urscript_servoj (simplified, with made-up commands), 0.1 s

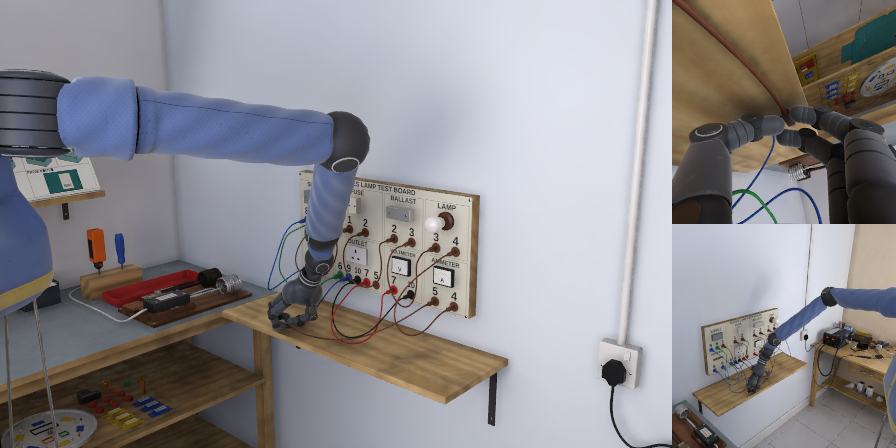R joints 82 47 -123 79 -21 16 2, 878 -332 836, 25 48 -84, -62 74 24, 0, tips 0 -11 158, 15 15 161, -15 2 156. Torso joints 886. Base. Camera -831 -1059 1577, 92 31 -24, 32 -95 -1
servoj([1.4297, 0.8203, -2.1502, 1.3727, -0.3620, 0.2830, 0.0403])
rq_move(255)
set_thumb([0.000, -0.011, 0.158])
set_index([0.015, 0.015, 0.161])
set_middle([-0.015, 0.002, 0.156])
set_torso([0.886])
set_base([0.000, 0.000, 0.0000])

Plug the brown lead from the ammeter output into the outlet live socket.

servoj([1.4580, 0.8389, -2.1435, 1.4045, -0.3881, 0.2775, 0.0423])
set_thumb([0.000, -0.006, 0.155])
set_index([0.015, 0.006, 0.157])
set_middle([-0.015, 0.003, 0.158])
